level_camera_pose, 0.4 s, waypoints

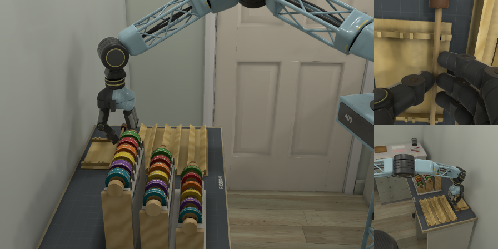R -214 682 1284, 0 100 0, 100 0 -3, 1, tips 0 -14 176, 30 10 178, 0 10 177, -30 10 178. Base. Camera 727, 0 44 90, 100 0 0
R447670571500600500600500497001t500500500i500500500m500500500r500500500 B500500500

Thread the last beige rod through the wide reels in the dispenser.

R447675571499600501600501497000t500502499i500499499m500499500r500499500
